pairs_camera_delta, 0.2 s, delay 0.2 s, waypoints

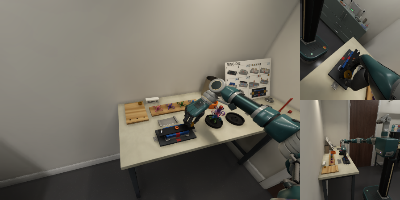R 226 125 610, -4 77 63, -92 21 -32, 26, tips 15 27 125, 24 67 126, 7 68 126, -10 40 66, -21 39 59. Base. Head -11 38. Camera 552, 0 -79 -62

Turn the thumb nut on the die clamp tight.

position x=+0 y=+0 z=+0 rotation rx=-0.8 ry=+10.8 rz=+8.0 grip=-19 thumb thumb_x=+1 thumb_y=+20 thumb_z=-6 index index_x=-2 index_y=-13 index_z=-3 middle middle_x=-1 middle_y=-9 middle_z=-3 ring ring_x=+0 ring_y=+0 ring_z=-2 little little_x=+1 little_y=+0 little_z=-3 | base forward=+0 left=-1 turn_left=+0.0 | head pan=+0.1 tilt=+0.0
